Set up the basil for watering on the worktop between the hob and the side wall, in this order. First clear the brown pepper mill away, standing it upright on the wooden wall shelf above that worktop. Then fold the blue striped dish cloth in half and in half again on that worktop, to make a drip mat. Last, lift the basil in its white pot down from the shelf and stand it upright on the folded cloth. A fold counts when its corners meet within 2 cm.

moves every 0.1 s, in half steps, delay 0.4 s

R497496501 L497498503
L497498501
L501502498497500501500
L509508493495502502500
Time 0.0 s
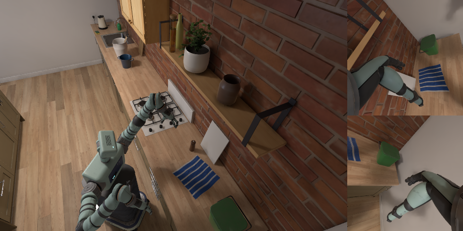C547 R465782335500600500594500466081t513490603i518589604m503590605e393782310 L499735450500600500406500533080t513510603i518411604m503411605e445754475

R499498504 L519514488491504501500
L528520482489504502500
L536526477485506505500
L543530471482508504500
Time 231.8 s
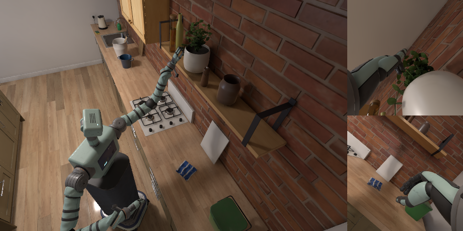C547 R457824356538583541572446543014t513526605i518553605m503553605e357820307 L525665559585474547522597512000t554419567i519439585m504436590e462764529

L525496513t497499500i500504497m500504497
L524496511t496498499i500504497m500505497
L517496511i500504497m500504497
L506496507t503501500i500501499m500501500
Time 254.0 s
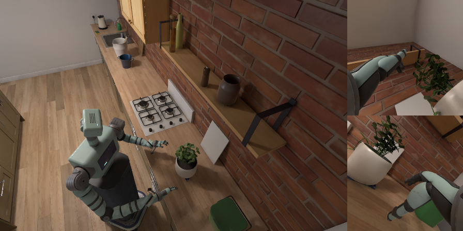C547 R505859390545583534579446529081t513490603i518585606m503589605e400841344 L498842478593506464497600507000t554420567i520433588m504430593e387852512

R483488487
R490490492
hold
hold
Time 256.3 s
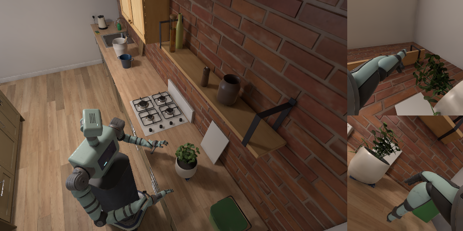C547 R498854383544583534579446529081t513489603i518586605m503590605e392841336 L498842478593506464497600507000t554420567i520433588m504430593e387852512

done
